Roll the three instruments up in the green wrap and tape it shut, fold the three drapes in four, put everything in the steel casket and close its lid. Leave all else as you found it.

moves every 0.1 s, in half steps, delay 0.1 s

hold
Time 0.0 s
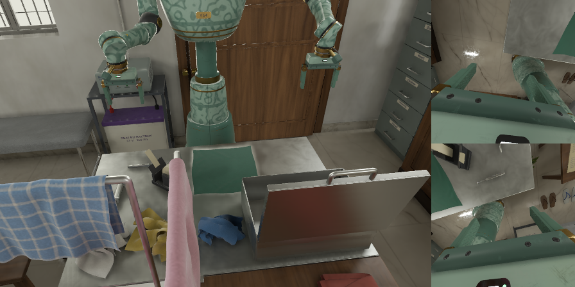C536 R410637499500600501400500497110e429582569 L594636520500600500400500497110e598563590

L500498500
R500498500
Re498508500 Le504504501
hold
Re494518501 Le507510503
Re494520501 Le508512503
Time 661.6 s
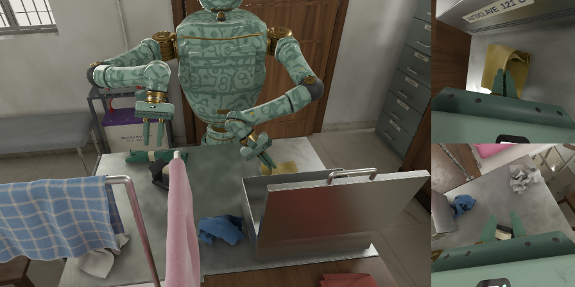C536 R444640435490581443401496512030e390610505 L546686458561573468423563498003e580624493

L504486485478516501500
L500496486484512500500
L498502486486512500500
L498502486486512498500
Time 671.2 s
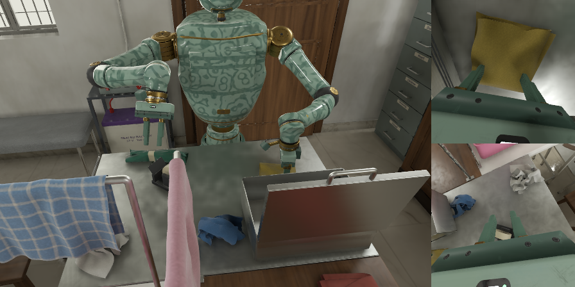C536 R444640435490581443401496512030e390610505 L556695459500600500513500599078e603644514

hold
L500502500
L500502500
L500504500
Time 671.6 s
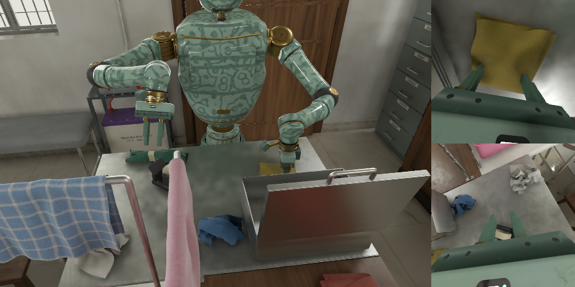C536 R444640435490581443401496512030e390610505 L556696459500600500513500599078e603645514

L503502506
L508502513
L512502516500498500500
L513502518500496500500
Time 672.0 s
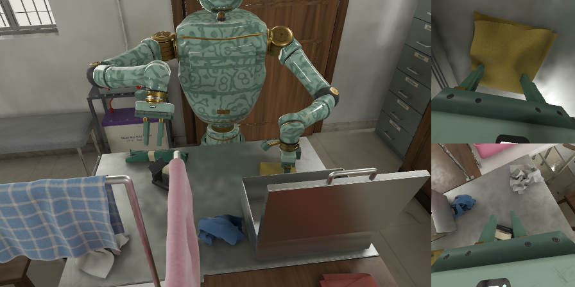C536 R444640435490581443401496512030e390610505 L557696460500600500513500599078e604645515

L518502528500496500500
L530502540500494500500
L537502549502492500500
L540502553502492500500
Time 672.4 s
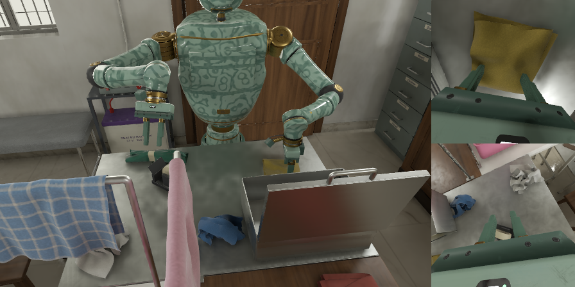C536 R444640435490581443401496512030e390610505 L562696467500600499509501600078e610645520

L538502551502492500500
L538502551502492502500
L540502553502492502500
L540502553502492500500
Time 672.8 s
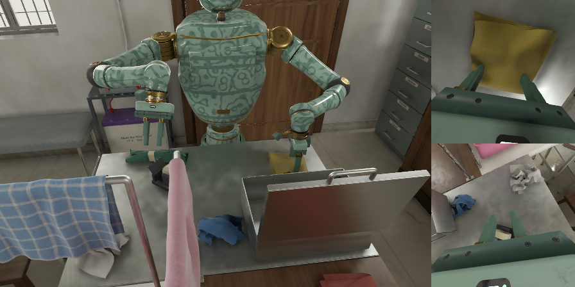C536 R444640435490581443401496512030e390610505 L569696476500600499504501600078e619642529

L538502553502492500500
L538502551502492500500
L540502553502494500500
L540502553502494500500
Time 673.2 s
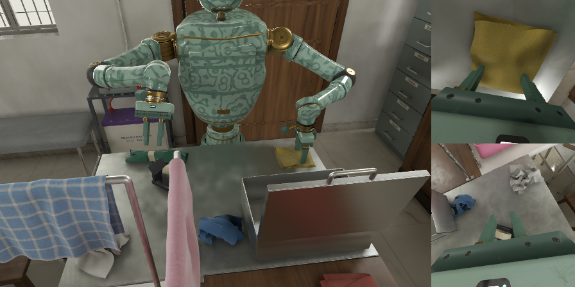C536 R444640436490581443401496512030e390610505 L577696487500600499498501600078e628637540

L540502553502492500500
L538502553502492500500
L533502544502494500500
L522502529
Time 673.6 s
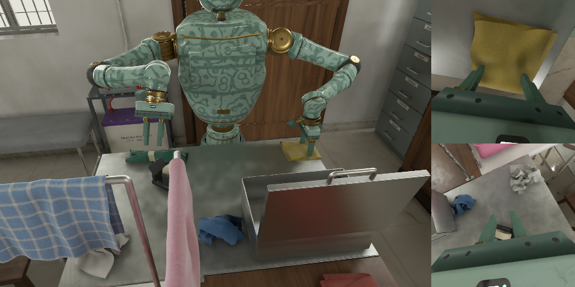C536 R444640436490581443401496512030e390610505 L587696500500600499492501600078e635628551

L515502520502496500500
L512502516
L508502513
L503502508
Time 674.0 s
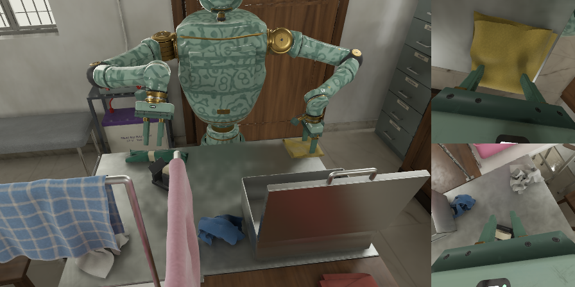C536 R444640436490581443401496512030e390610505 L590696504500600499490501599078e637623555

hold
hold
L500476500
L500450500500498502500
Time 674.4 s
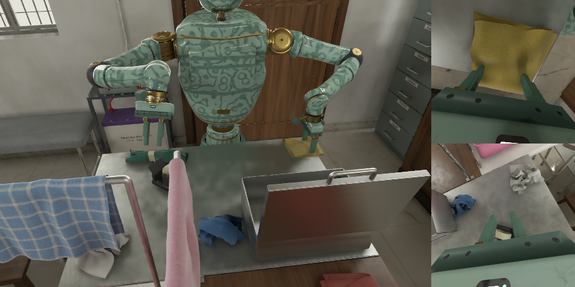C536 R444640436490581443401496512030e390610505 L590696504500600500490500600078e637622556

L498440498
L495440497500500502494
L484438484497498507500
L472438474492494511495
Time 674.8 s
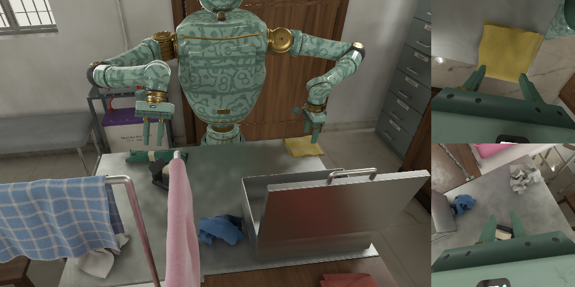C536 R444640436490581443401496512030e390610505 L589683503499600499489501599072e638616556

L465436471488494514500
L465436471486494514494
L465436469486492514500
L465436469486492516494
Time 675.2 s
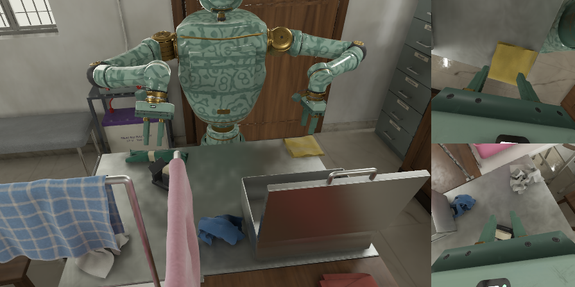C536 R444640436490581443401496512030e390610505 L582669497489599489484509598061e638614555

L465436469486494516500
L465436469488494514495
L465436469488494514500
L467440470488494514500
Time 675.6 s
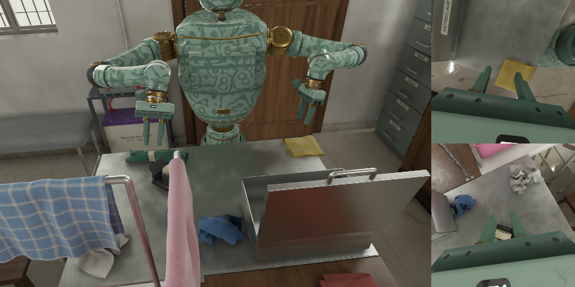C536 R444640436490581443401496512030e390610505 L575656490481596480478515596050e638615551

L481464483491496509500
L493488495
hold
hold
R478524487
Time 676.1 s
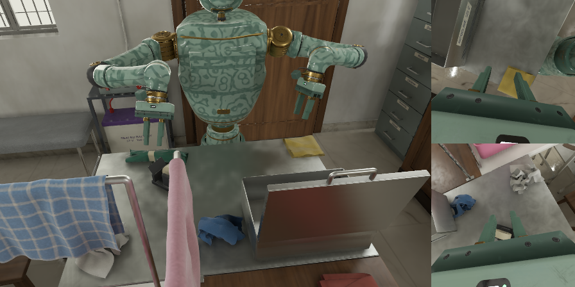C536 R444640436490581443401496512030e390610505 L571648486475593474474520595050e637616547

R456548474502500500500
R445556468
R445554468502500500500
R445554470502500500500
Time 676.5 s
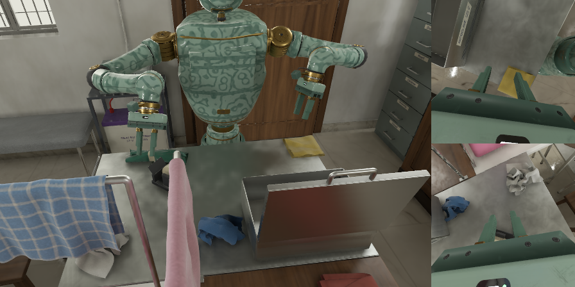C536 R437649431490582444401496512030e388614507 L571648486475593474474520595050e637616548

R445554470502500500500
R447556469
R447556469502500500500
R445554468
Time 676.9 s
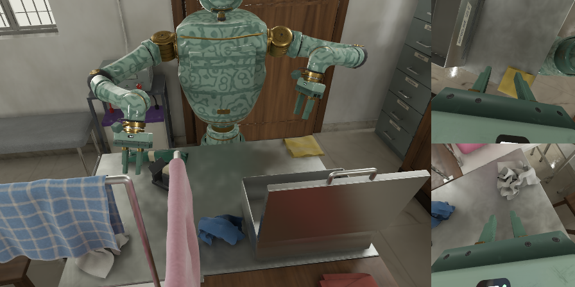C536 R425661424490583445401496512030e386620510 L571648486475593474474520595050e637616548

R449550471
R469532482500500500500
L500498502
R500498500
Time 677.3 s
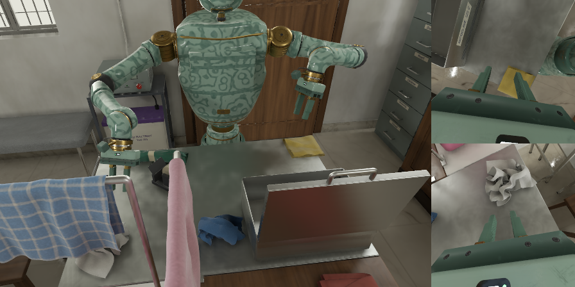C536 R415671418490584447401496512030e386623511 L571648486475593474474520595050e637616548

hold
R497502496498500500497
R492514473494496499500
R485526450488492498500
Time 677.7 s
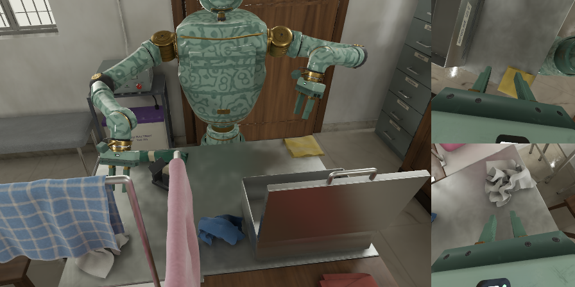C536 R415672418490584446401496512027e387623511 L571648486475593474474520595050e637615548

R481534438483492496500
R481534438481492497500
R487532453488494498500
R494528471
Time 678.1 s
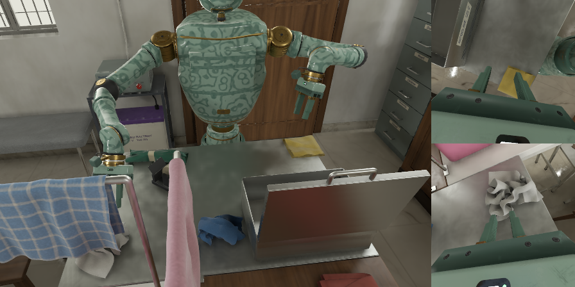C536 R411679405495578437400499506027e392628508 L571648486475593474474520595050e637615548

R499526476
R501528476
R499528476
R499526478
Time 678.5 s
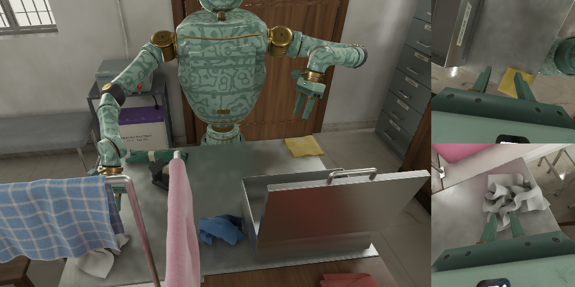C536 R411685399496577436400500505027e398631504 L571648486475593474474520595050e637615548

R498514488
R499502496
R500498500498500500497
R500498500500500500494
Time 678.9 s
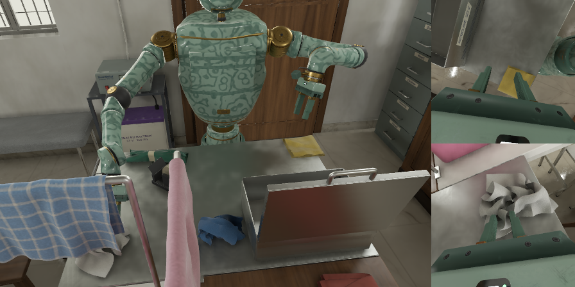C536 R410689396496577436400500505027e403632501 L571648486475593474474520595050e637615548

R498500502500500500494
hold
R500500502500500500497
hold
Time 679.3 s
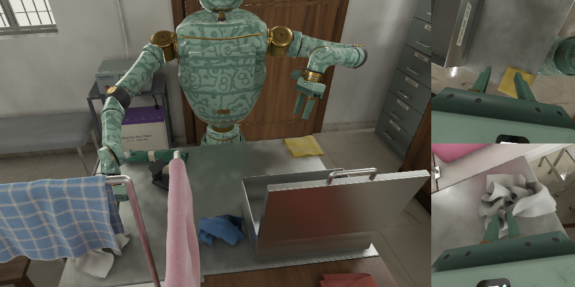C536 R410689396496576435400500505018e402632502 L571648486475593474474520595050e637615548

R500498500
R500498500500500502495
hold
R500498502500500500497
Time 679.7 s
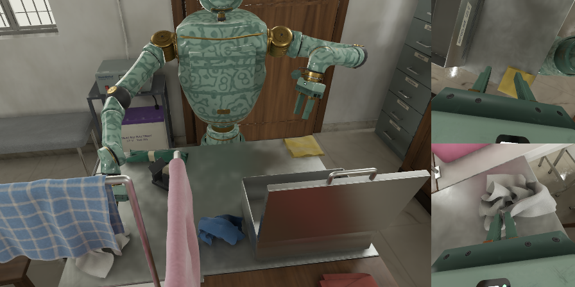C536 R410689396496576436400499505010e403632501 L571648486475593474474520595050e637615548

hold
R498500500500500500505
R500500500
hold
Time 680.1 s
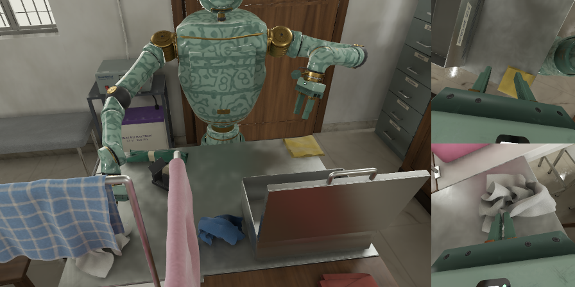C536 R410689396496577436400499505009e403632501 L571648486475593474474520595050e637615548

R500498502500500500497
hold
R500498500500500500497
R500500500
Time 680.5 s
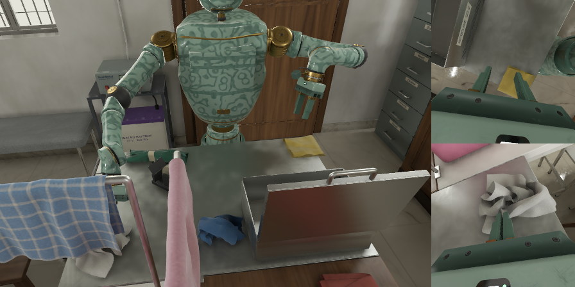C536 R410689396496577436400499505003e403632502 L571648486475593474474520595050e637615548

hold
R498498502500500500504
hold
R500498500
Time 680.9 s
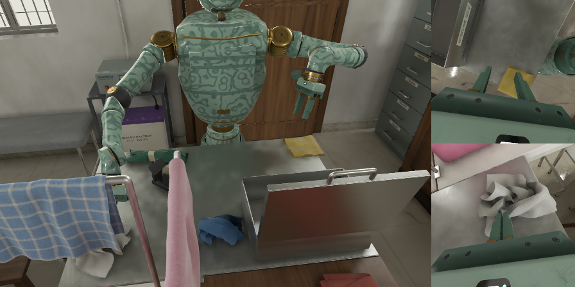C536 R410689396496577436400499505002e403632501 L571648486475593474474520595050e637615548

hold
hold
hold
R503468506498500498500
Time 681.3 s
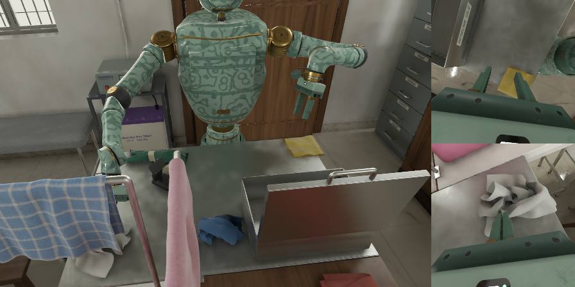C536 R410689396496577436400499505002e403632501 L571648486475593474474520595050e637615548

R505436509496500499500
R506422511494500499500e464470513
R508422511494500499500e468468513
R514420514494498499500e468472515
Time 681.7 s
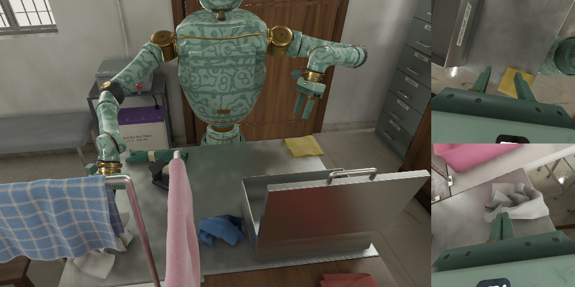C536 R411676398496574433400500505002e397628504 L571648486475593474474520595050e637615548

R519416519492496499500e466476517
R521414521490494499500e466476519
R521412521488494500500e472474516
R524412523488494500500
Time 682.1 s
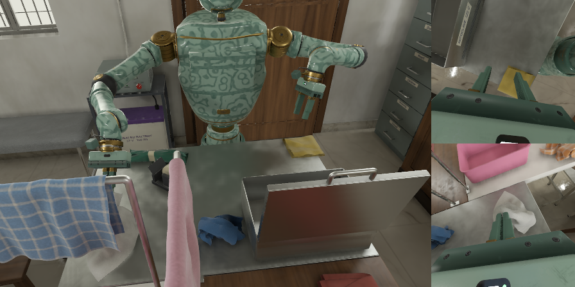C536 R415660401498570429400500503002e390623507 L571648486475593474474520595050e637616548

R524412523488494500500
R523414521490496499500
R523412521490496501500 L498500500
R527420520490494503500 L491500495499498506500
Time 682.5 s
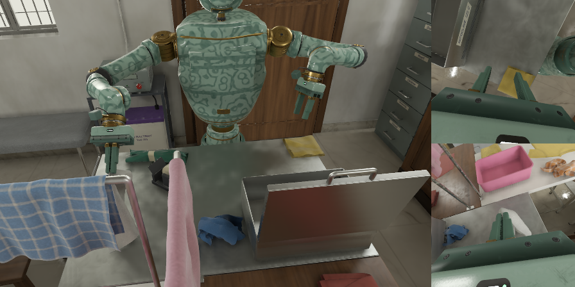C536 R420642406501564423400501499002e385617511 L571648486475593474474520595050e637615548

R533430517490494503500 L484498490497498510500
R537434517493496505500 L480498487498498514500
R537436517493496507500 L480498487498498514497
R537436517493496507500 L480500487498498514500
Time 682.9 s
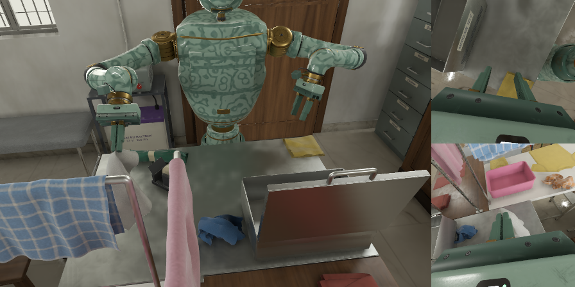C536 R428624410502558418400496495002e385613510 L567648484468591473471518594050e636617547

R535436517493496505500 L480498489498498514500
R535436519493496505500e508470489 L480498489498498514500
R537434519493496505500 L480498487496498515500
R537434517493496505500 L480498487496498515500
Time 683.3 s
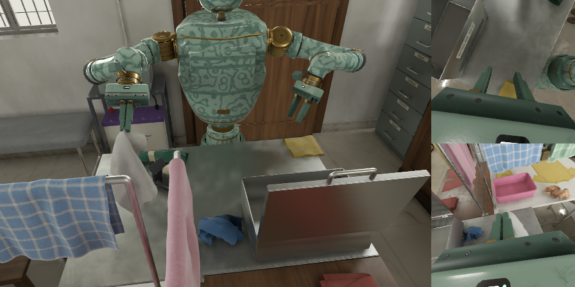C536 R435610414502553415401492493002e386608508 L563648481459586471468516593047e636619546

R539436519493496507500 L478498487498498514497
R552444521493494509500 L463498483497498521500
R564454521495494511500 L448496479496496525500
R570458520495494511500 L444496476496496527500
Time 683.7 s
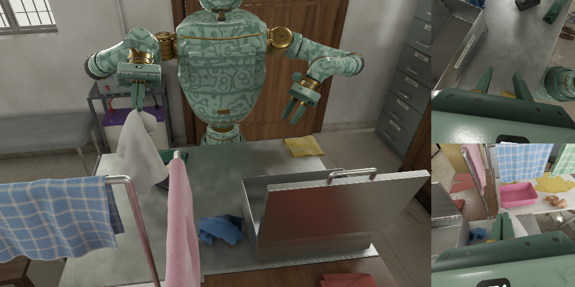C536 R444598417502549413401487490002e391602504 L558648478450581469465514593044e635623545

R572456522497494510500 L442496474496496529500
R572456522497494510500 L442496476496496529500
R572460524497494510500 L442496476496496527497
R565474533497494508500 L440496476497496523500
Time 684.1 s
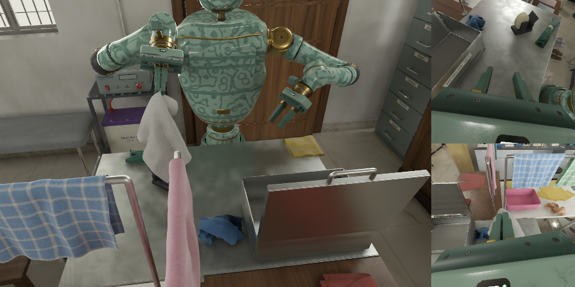C536 R461588422502547412404477486002e400595498 L544647472434566465459508591041e630632540

R557488542499496508500 L438494477497498519500
R553496547499496508500 L436494477497498519500
R556496549499496508500 L438496477497498519500
R558496548499496508500 L438496477496498517500
